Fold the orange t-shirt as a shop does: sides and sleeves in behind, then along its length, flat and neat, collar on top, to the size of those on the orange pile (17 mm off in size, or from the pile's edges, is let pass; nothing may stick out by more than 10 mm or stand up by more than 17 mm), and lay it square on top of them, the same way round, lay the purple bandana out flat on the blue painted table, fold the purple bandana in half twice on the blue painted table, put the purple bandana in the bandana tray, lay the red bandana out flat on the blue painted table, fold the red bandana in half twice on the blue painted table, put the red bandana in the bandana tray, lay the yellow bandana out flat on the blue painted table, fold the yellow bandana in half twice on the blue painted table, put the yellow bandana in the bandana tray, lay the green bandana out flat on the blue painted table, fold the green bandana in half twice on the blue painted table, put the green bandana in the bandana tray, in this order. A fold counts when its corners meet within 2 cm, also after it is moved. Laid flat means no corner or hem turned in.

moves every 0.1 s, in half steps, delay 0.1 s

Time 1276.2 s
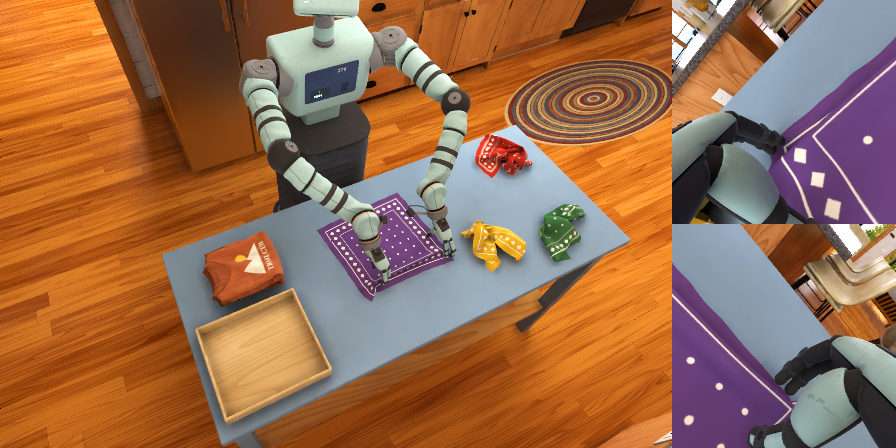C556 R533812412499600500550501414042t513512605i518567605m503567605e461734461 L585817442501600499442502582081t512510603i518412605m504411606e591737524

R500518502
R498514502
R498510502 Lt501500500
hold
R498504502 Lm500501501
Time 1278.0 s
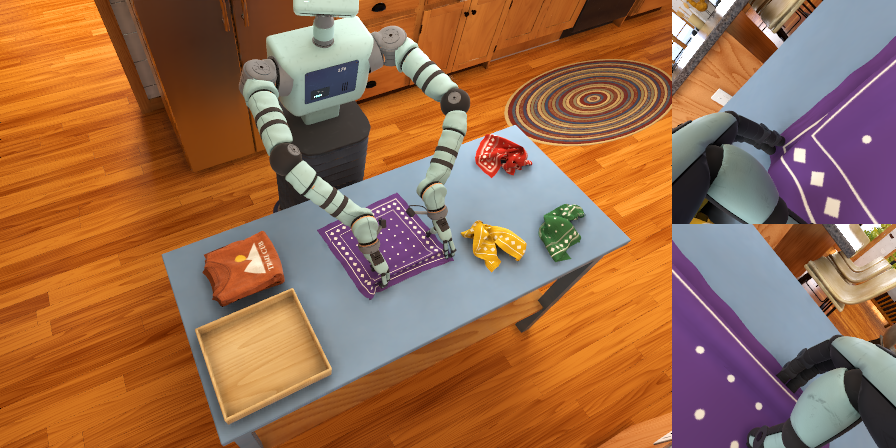C556 R534816412500600500550500414043t513511605i518566606m504567605e463738462 L584817442501600499443501582081t513510603i518412605m503410605e591737524

hold
Lm500503501
Ri501503499 Lm500504501
hold
R497504504500504500500t500497499i501506499m500504500 Lt499500500
R495502507500510500500i500505500m501504500
R493502507500510500500t500494499m501507500
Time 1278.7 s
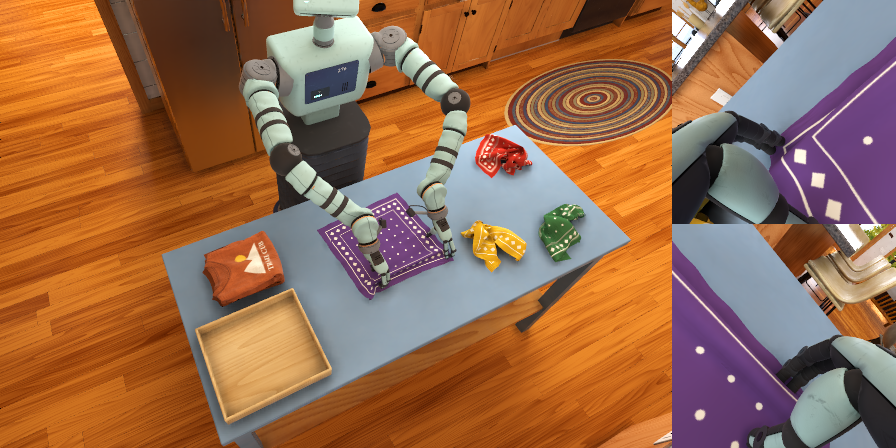C556 R533816412500600500549500413045t512511605i518569605m503568605e463738462 L584817442501600499443501582081t513510603i518412605m503411605e591737524

R495502507t500494500
R495502507t500494500i499503500m500507500 Lt500499500
R495502507t501494500
R495502507t501493500i499504500m499507500
R497502506502498500500t501494500i500504500m499506501
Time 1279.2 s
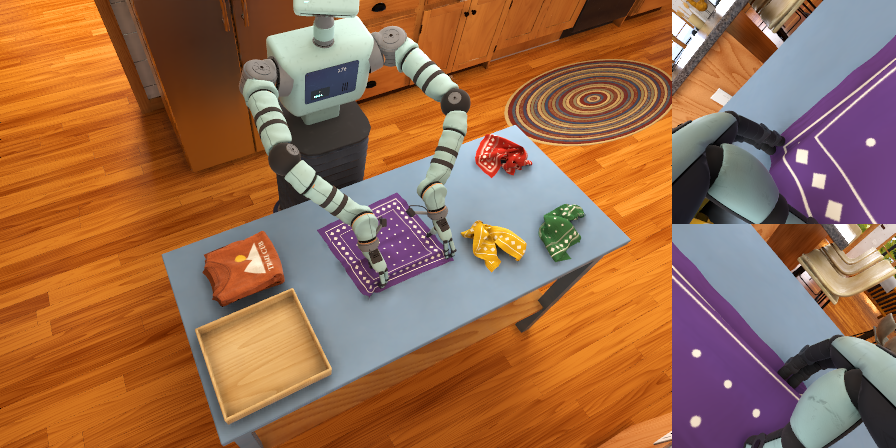C556 R532816414500600499545499411058t512505604i518574605m504576605e462737461 L584817442501600499443501582081t513510603i518412605m503411605e591737524

R497502504t500493500i500505500m499507501 Lm500504501
R495502505t500496500i500505500
R495502505i500504500m500508500
R495502507500498502500i500502500m500506500
R495502507t500498500i500503500m500507500
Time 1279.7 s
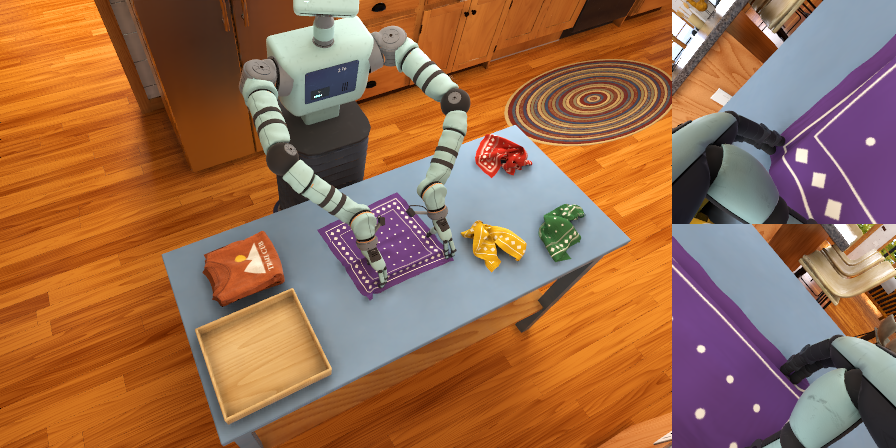C556 R532816415501600499546499411072t513497604i518581605m503582605e460736461 L584817442501600499443501582081t513510603i518412605m504410605e591737524

R497502506i500502500
R497502506t500496500i500504500m500506500 Lt500499500
R497504506t500496499i500502500 Lt500498500m500505502
R497502506t500495499i500503500m500505501
R495502507502498500500t500495499i500502500
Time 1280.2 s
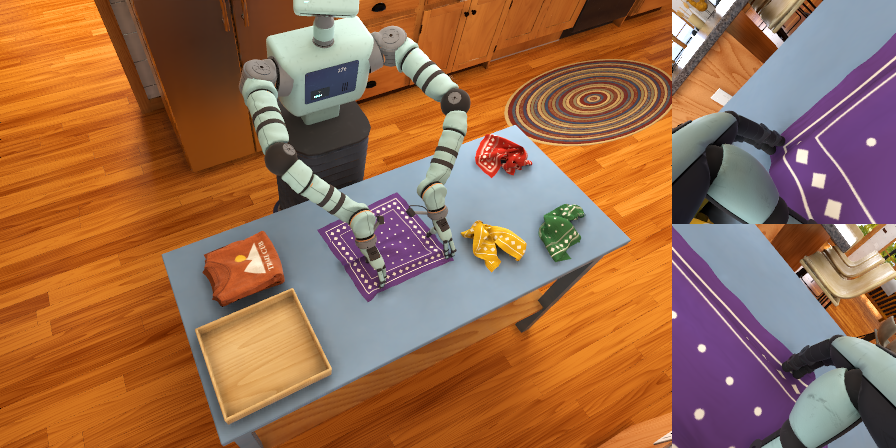C556 R531817416500600499547499412081t513493604i518586605m503590605e459736460 L584817442501600499443501582081t513509603i518412605m504411605e591737524

Rt500496499i500502500m500501501 Lt500501500
R498504502m500499500 Lt500502500m500505501
Rt500501500m500497500
Rt500505502i500497501m500495501
Rt500509503i500494502m500493501
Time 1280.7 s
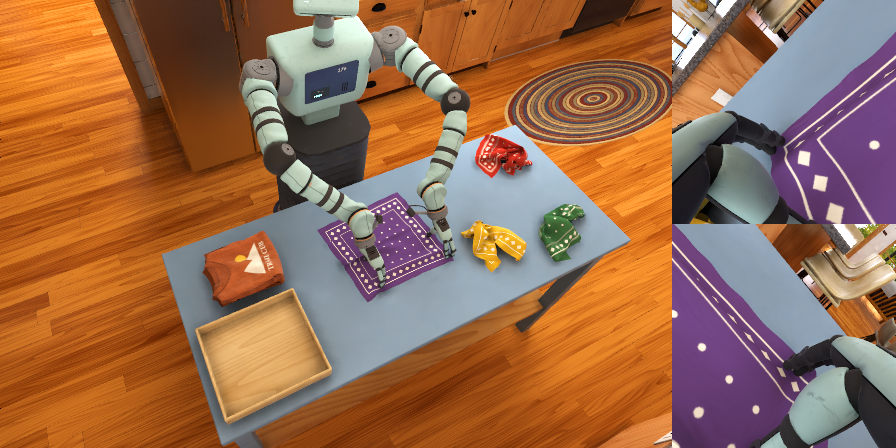C556 R531817417500600499548499412081t513488603i518588604m503593605e459736460 L585817442501600499443502582081t513510603i518412605m504411606e591737524

Rt500507502i500495501
Rt500504501i500497501
Rt500501500i500499500
Rt500501500
hold
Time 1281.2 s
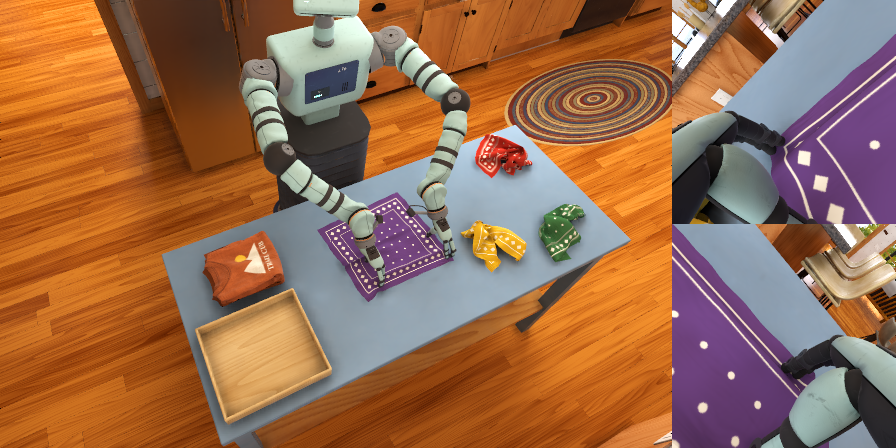C556 R531817416500600499548499412081t512493604i518584606m503589605e459736460 L585817441501600499443502582081t513510603i518412605m504411605e591737524

R498496502t500506502i500497501m500495501 Lm499505500
R498492502t500514503i500492502m500492501
R498482502t501522503i500487502m500491501
R499470504t501520502i500488501m500493500 Lm500504501
R499468504t500491498i500509498m500501499
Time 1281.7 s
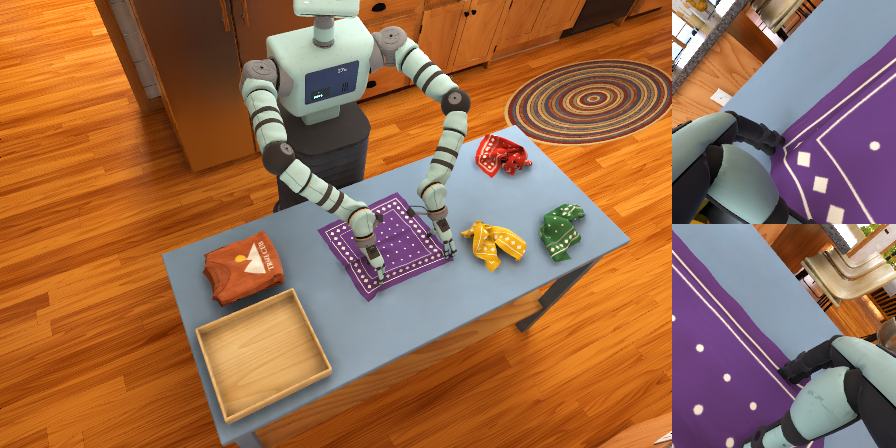C556 R530814416500600500548500412057t513508607i517574608m503581606e458734460 L585817441501600499443501582081t512511603i518412605m503412605e591737524

R498480502t500487498i500512498m500501499
R500492502t500483497i500511497m500504499 Lm500504502
Rt500492498
Ri500501499m500502500 Lt501499500
L500498502500500500500
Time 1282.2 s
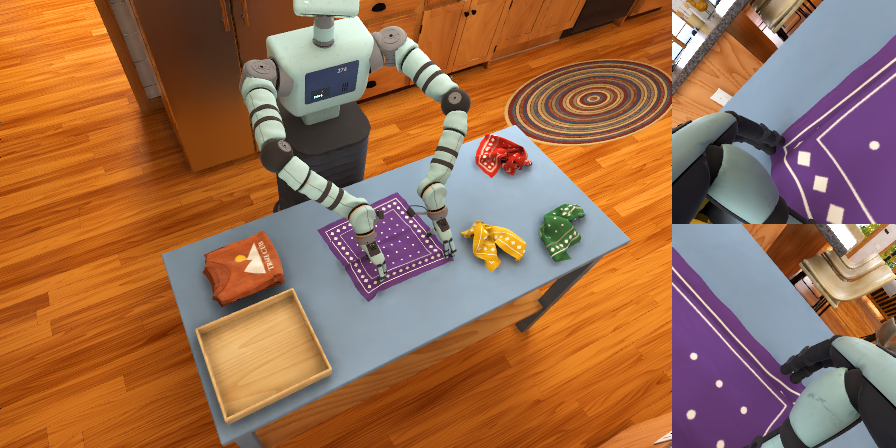C556 R530811417500600500548500412073t513497605i517582605m503582605e457732459 L585817441501600499443501582081t513510603i518412605m503411605e591737524

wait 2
R498496502 Lt499501500
Lm500501500
hold
Lm500500499
Rt500504500i500497500m500497500
R493494507t500505500i500495500m500495500
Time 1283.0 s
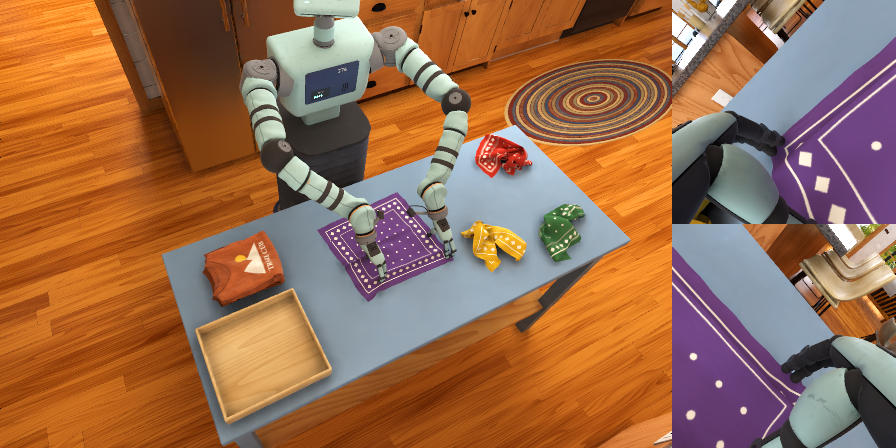C556 R531811417500600500548500412075t513496604i518583605m503583605e457731459 L585817441501600499443502582081t512510603i518412605m503413606e591737524

R485492510t500505500i500495500m500495500 Lm500499500
R477492513500498500500t500505500i500495500m500495500 Lm500499501
R470494518500496500500t500504500i500495500m500495500
R463494523t500506500m500498500 L498498502
R461494525502496500500t500502500m500498500
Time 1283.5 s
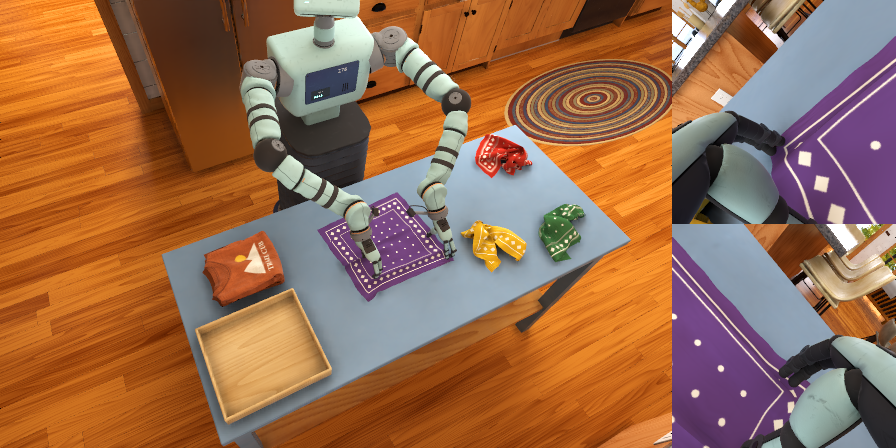C556 R526810419500600500549499413061t513502605i517576605m503577605e452729458 L585817441501600499443502582081t512510603i518412605m503412606e591737524

R459494525t500506500i500496500m500498500 Lm500499500
R459496523500496500500t500499500i501500500m500499500
R464496521i500501500
R470496518i500502500
R478496515502498502500
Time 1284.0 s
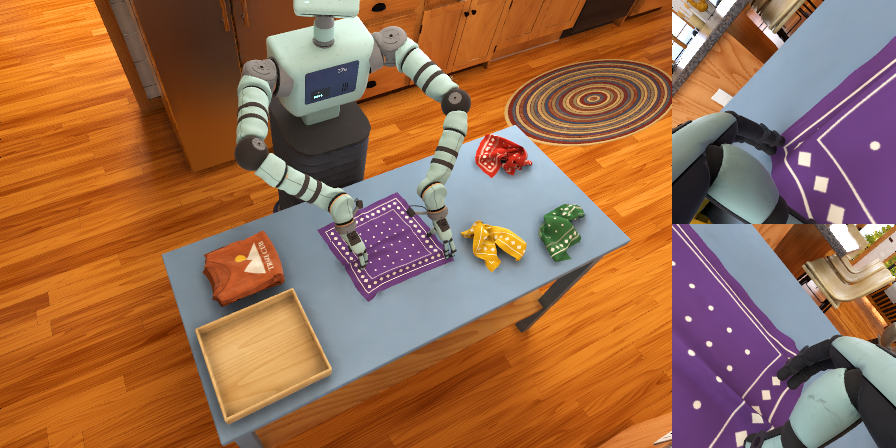C556 R515809425501600500552499414055t513506605i518573605m503574605e440726456 L585817441501600499443502582081t512510603i518412605m503411606e591737524

R485498512
R493502505
R498506502
R500512502e510504501
R500516502 Lm500500499
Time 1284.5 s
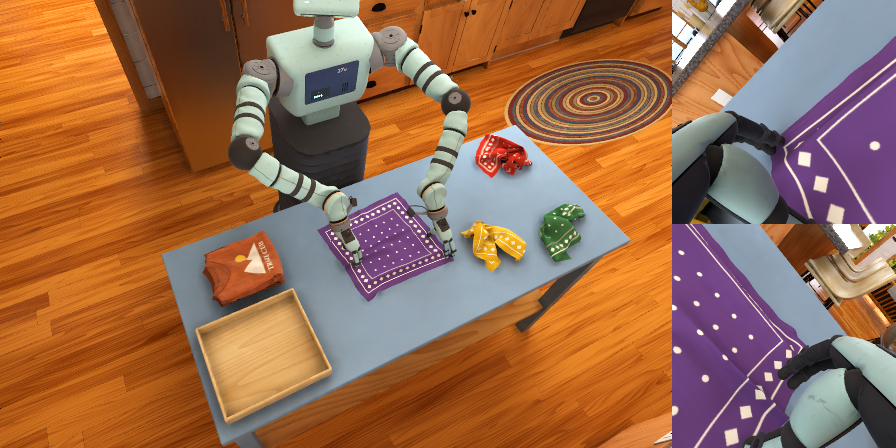C556 R512810427500600501552500415057t513505605i518574605m503574605e437726456 L585817441501600499443502582081t512510603i518412605m503411606e591737524

R500518502
R498522502
R500522502
R500518504
R498512502
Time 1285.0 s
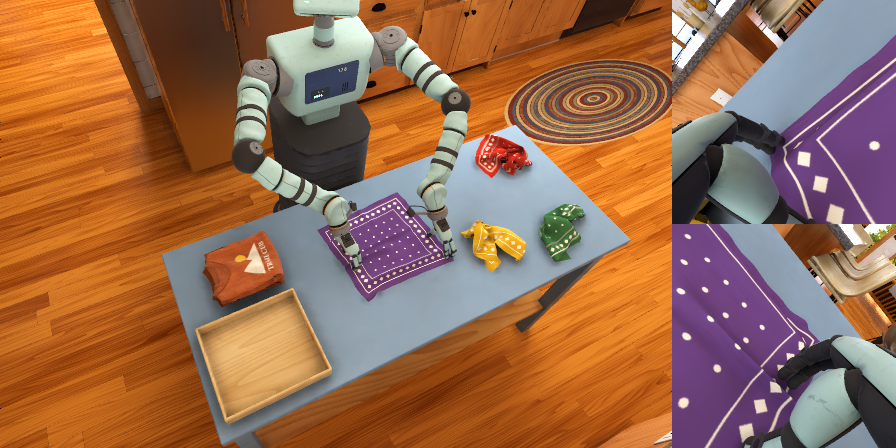C556 R512816427500600501553501415057t513505605i518574605m503574605e438730456 L585817441501600499443501582081t512510603i518412605m503411605e591737524

R498512502500500500500 Lm500500501
R498512502
hold
Rm501500501
hold
hold
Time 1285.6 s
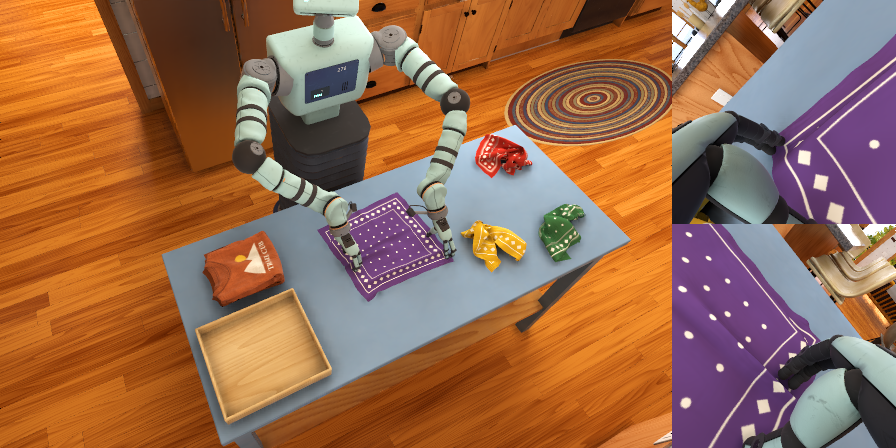C556 R512816427500600500552500415057t513504604i518574605m503574605e439731457 L585817442501600499443501582081t512510603i518412605m503411605e591737524

R498508502
R498506502i501500500
R498504502m501500502
R499502504
hold
R498502502i499500500
hold
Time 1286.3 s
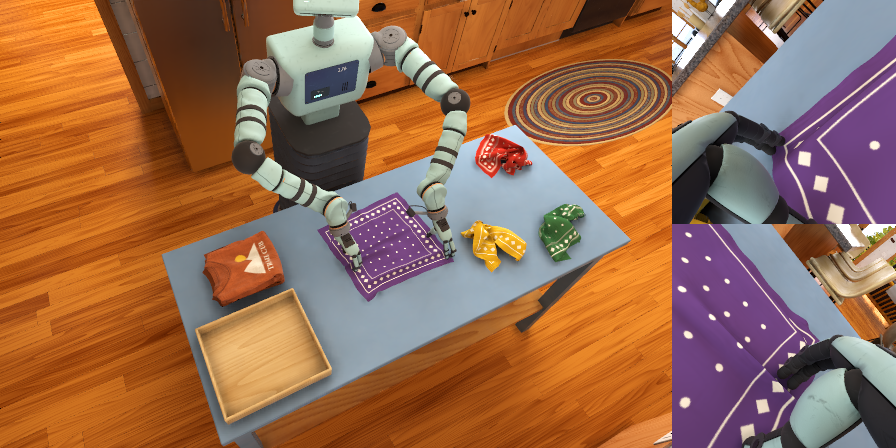C556 R512816427500600499552499415057t513504605i518574605m504574606e438731456 L585817441501600499443502582081t512510603i518412605m503411605e591737524

Rm500501501
hold
Rm500501500
Lm501501499
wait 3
R499500504t500498500i500502500m500504501 Lm500499501
R497500506502504500500t500497500i500503500m500505501 Lm499499501
R497502506502508500500t500498500i500502500
